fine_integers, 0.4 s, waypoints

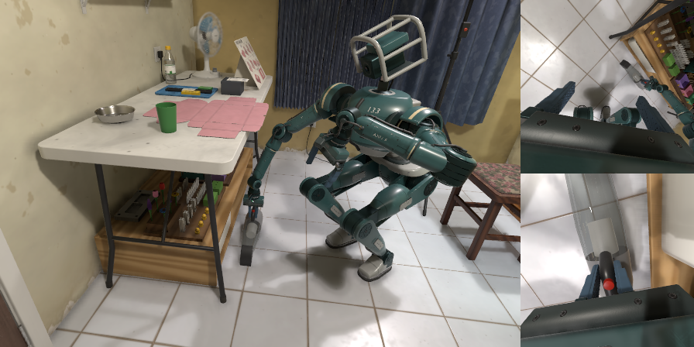R 380 -400 137, 2 1 -100, 82 -57 1, 25. L 424 152 687, 17 -27 -95, -4 -96 26, 110. Base. Camera 1035 858 1153, -43 -78 -47, -89 46 4
37969,-40049,13705,-27766,-14611,-350,2488,42437,15250,68681,28623,-313,2526,11000,0,0,0

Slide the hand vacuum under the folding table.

38221,-40337,13254,-28010,-14648,-141,0,42406,15260,68689,28617,-314,2530,11000,-22,5,-2
